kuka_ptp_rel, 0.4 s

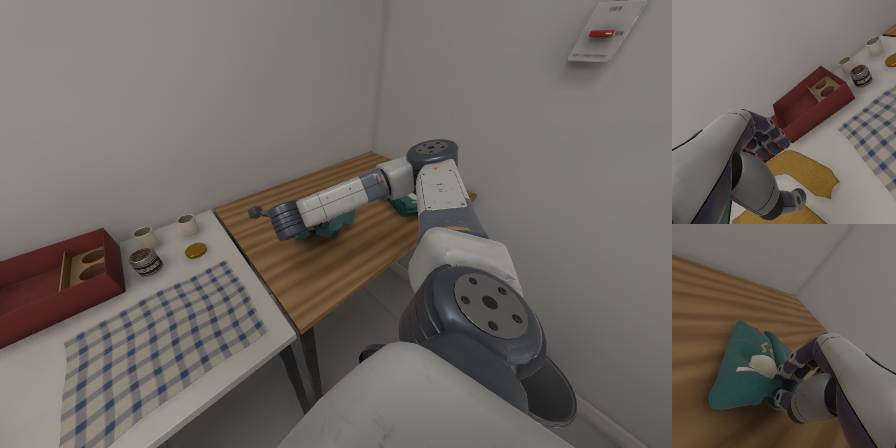R joints 97 68 -112 123 36 -107 122, 482 -439 78, 13 -31 -94, 35 -88 33, 0, tips 16 44 122, 22 58 125, 5 57 124, -13 53 121, -28 55 110. L joints 77 75 -49 131 72 -73 41, 488 260 262, 25 -7 -97, -94 24 -26, 51, tips 15 -14 124, 21 -80 126, 4 -80 125, -13 -80 122, -27 -83 110. Torso joints 623. Base. Head -52 40. Camera 102 -67 524, 47 -60 -64, -79 -62 0

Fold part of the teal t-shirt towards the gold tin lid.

R: PTP_REL {A1 -0.89, A2 -8.77, A3 -5.12, A4 1.66, A5 4.50, A6 -7.23, A7 14.59}
L: PTP_REL {A1 -1.71, A2 0.15, A3 1.15, A4 0.23, A5 -0.46, A6 0.29, A7 -0.08}
L: GRIP(51.7)
SET_torso({t1 3.4})
